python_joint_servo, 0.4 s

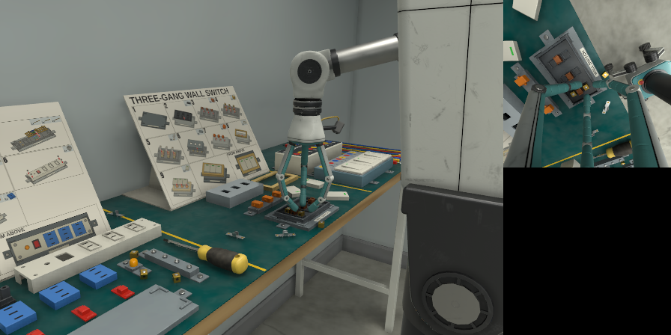R joints 39 81 -57 112 -104 76 91, 371 -380 41, 0 0 -100, -50 87 0, 25, tips 0 -19 199, 17 10 199, -16 9 199. Torso joints 397. Base. Camera -28 354 359, 57 -77 -27, -80 -59 1
arm.servo_j([0.688, 1.420, -1.001, 1.958, -1.814, 1.319, 1.584])
arm.gripper.move(0.025)
arm.move_thumb(0.000, -0.019, 0.199)
arm.move_index(0.017, 0.010, 0.199)
arm.move_middle(-0.016, 0.009, 0.199)
torso.move(0.397)
base.move(0.000, 0.000, 0.000)

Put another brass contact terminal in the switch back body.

arm.servo_j([0.737, 1.390, -0.966, 2.009, -1.800, 1.416, 1.624])
arm.gripper.move(0.019)
arm.move_thumb(0.000, -0.016, 0.198)
arm.move_index(0.013, 0.007, 0.198)
arm.move_middle(-0.012, 0.008, 0.198)
